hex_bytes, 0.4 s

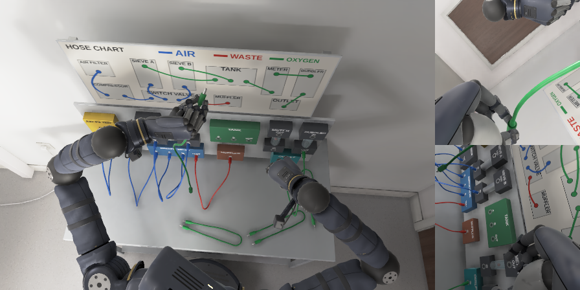R 187 922 315, 25 94 23, -69 0 73, 26, tips 15 19 124, 15 75 125, 7 43 74, -10 40 65, -21 39 59. L -46 642 406, 53 -1 85, -85 0 53, 0, tips 15 -37 124, 16 -59 125, 7 -45 63, -10 -43 56, -22 -41 51. Base. Camera 1442, 0 91 42, 100 1 0

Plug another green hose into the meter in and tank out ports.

7ED8017D3800800800BC5800800800800800800800800800800800800800800800800800800800800800FFF800800800800800800800800800800800800800800800800800800
